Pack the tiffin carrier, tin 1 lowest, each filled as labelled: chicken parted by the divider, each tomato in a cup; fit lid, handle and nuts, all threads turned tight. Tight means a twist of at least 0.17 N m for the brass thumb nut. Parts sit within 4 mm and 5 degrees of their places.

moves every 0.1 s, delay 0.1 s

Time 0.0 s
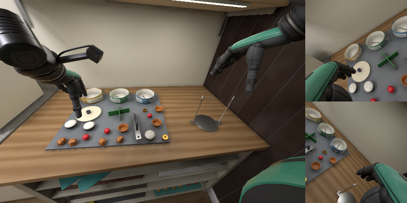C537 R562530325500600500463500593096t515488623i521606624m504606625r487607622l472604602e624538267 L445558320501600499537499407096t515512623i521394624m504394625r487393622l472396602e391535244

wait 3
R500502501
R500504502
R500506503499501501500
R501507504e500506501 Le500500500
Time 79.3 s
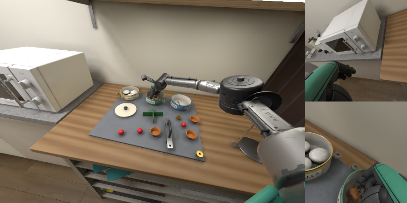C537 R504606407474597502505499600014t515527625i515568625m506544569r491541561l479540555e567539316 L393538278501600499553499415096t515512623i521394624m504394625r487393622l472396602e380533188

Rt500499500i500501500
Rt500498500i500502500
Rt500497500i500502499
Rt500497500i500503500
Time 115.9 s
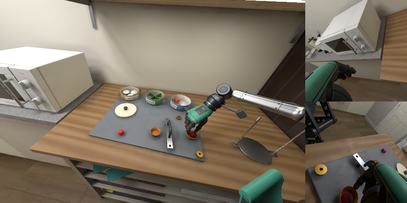C537 R555601332501600501405501469015t515526624i515567625m506543571r490541564l479540558e621540274 L393538278501600499553499415096t515512623i521394624m504394625r487393622l472396602e380533188

Rt500486500i500514500m500500502r500500502l500499501
Rt500487500i500513500m500500502r500499501
hold
hold
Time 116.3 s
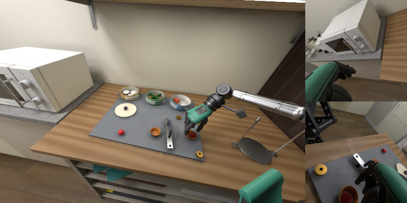C537 R555601332501600501405501469035t515512624i515582625m506543574r490540566l478539559e621540274 L393538278501600499553499415096t515512623i521394624m504394625r487393622l472396602e380533188

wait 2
R501501500
R501507501501499501500
R501513501
R501515500
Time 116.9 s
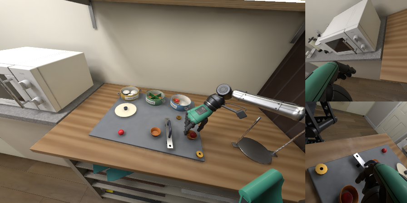C537 R556602332501600501405501469039t515510624i515584625m506543574r490540566l478539559e621540274 L393538278501600499553499415096t515512623i521394624m504394625r487393622l472396602e380533188

R501512500
hold
hold
hold
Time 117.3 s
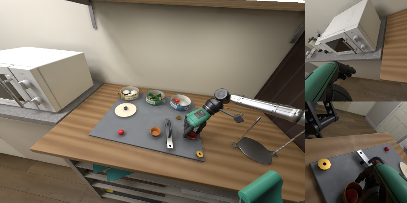C537 R556607332500600501405501468039t515510624i515584625m506543574r490540566l478539559e621540275 L393538278501600499553499415096t515512623i521394624m504394625r487393622l472396602e380533188

Rt501504500i500497500
R500500500t501510500i500491500
Rt500512500i500488500
Rt500503500i500495500
Rt500503499i500496499m500500499r500500499l501500499
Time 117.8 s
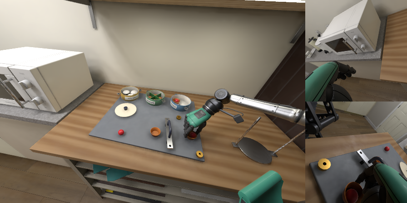C537 R556607333500600502405501468027t515518625i515576626m506543574r490540566l478539559e621540275 L393538278501600499553499415096t515512623i521394624m504394625r487393622l472396602e380533188

Rt501504499m500500497r500500497l501500497
Rt501507499i501495499
Rm500500497r500500497
Rt500506500i501495500m500500497r500500497l500501498
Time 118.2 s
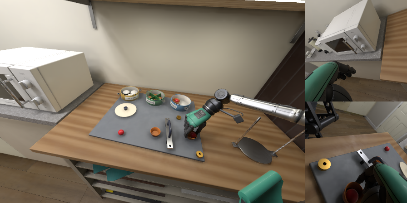C537 R556607333500600501405501468027t515518624i515576625m506544572r490540563l479539557e621540275 L393538278501600499553499415096t515512623i521394624m504394625r487393622l472396602e380533188

Rm500500497
Ri500494500m500500497r500501498l500501498
hold
R500493501
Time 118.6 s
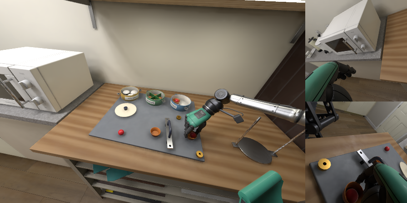C537 R556607333500600502405501468027t515518625i515576626m506544568r490540560l479540554e621540275 L393538278501600499553499415096t515512623i521394624m504394625r487393622l472396602e380533188

R500483503t500505499m500501499r500501499
R501474511500507501500
R503472521500518500500
R505474531500528500500
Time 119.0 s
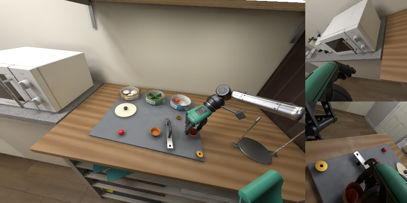C537 R556601334500600502404500471027t515518624i515576626m506544567r490541560l479540554e621540275 L393538278501600499553499415096t515512623i521394624m504394625r487393622l472396602e380533188

R505477538500532500500
R505481542500534500500
R505486544500534500500
R505492545500534500500
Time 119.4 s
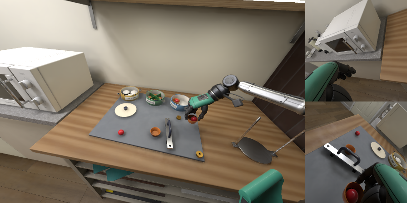C537 R558592348500600501401500512027t515518624i515576626m506545567r490541559l479540554e621539275 L393538278501600499553499415096t515512623i521394624m504394625r487393622l472396602e380533188

R505497546500534500500
R506501546501534500500
R506502547501534500500
R506503547501534500500e488490521
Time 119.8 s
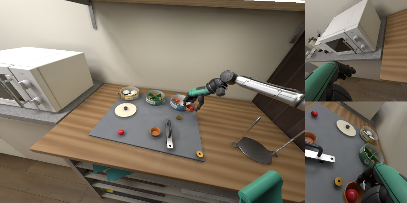C537 R561590368500600500420500560027t515518624i515576626m506545567r490541559l479540554e617537282 L393538278501600499553499415096t515512623i521394624m504394625r487393622l472396602e380533188

R505503548501534500500e485487525
R505503546501533499500
R506503544500532499500
R504502538501527499500
